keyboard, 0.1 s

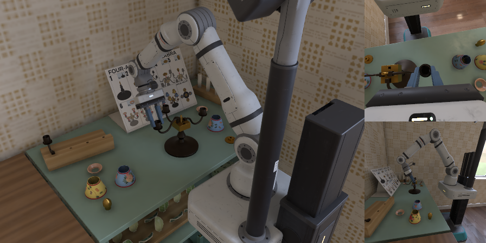R -103 756 1102, 29 85 -43, -81 -2 -59, 28. Base. Camera 928, 0 56 83, 100 1 0

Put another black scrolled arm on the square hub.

> f3 x27
